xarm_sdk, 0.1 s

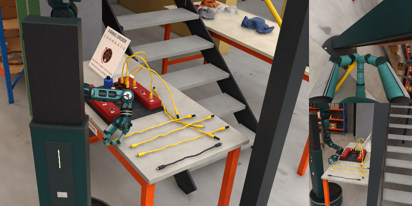R -15 -185 872, -42 60 -68, 52 77 37, 0, tips 0 -11 149, 1 1 145, -9 5 150. Base. Camera -1489 -390 1952, 87 -1 -50, 2 -100 6
arm.set_servo_cartesian([-14.7, -185.0, 872.5, 151.6, -39.5, 164.9])
arm.set_gripper_position(0)
arm.move_thumb(0.0, -10.7, 149.1)
arm.move_index(1.1, 0.6, 145.0)
arm.move_middle(-9.0, 5.2, 149.8)
base.move(0.0, 0.0, 0.0)

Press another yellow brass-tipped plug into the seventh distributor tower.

arm.set_servo_cartesian([-23.1, -172.3, 869.1, 151.3, -39.7, 165.6])
arm.move_thumb(0.0, -11.2, 148.7)
arm.move_index(6.1, 3.6, 147.0)
arm.move_middle(-5.5, 3.2, 146.8)
